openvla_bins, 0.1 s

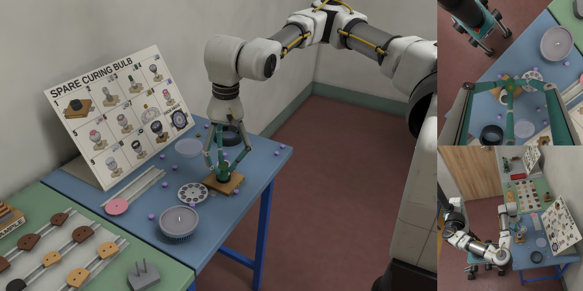R 13 55 874, -1 82 57, -95 -18 24, 25, tips 0 -17 200, 16 10 199, -17 10 199. Base. Camera 644, 0 -82 -57

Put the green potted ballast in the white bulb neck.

129 119 134 128 104 112 14 128 128 128 128 128 128 128 128 128 128 128 128
